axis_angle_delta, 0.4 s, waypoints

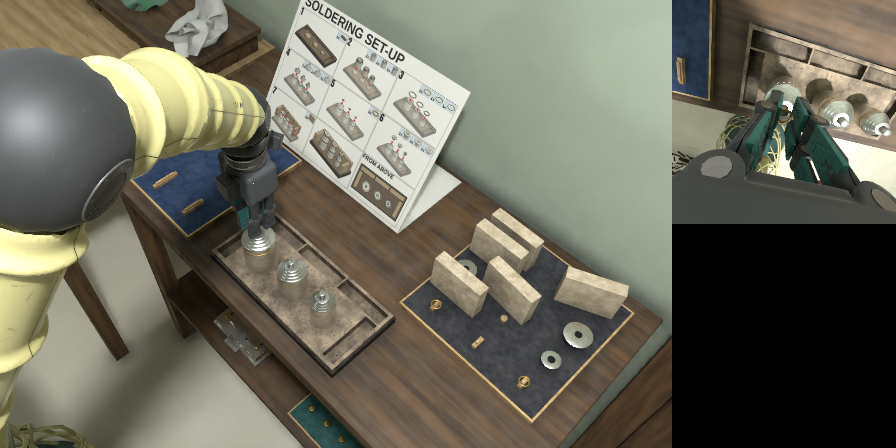R 641 -196 144, 0 0 -100, -19 -98 0, 14. Camera 199 -687 977, 49 36 -79, 60 -80 0

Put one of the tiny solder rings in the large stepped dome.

position: -0.1 0.0 -0.8; rotation: 1.00 0.01 0.09 0.3; gripper: 1.2
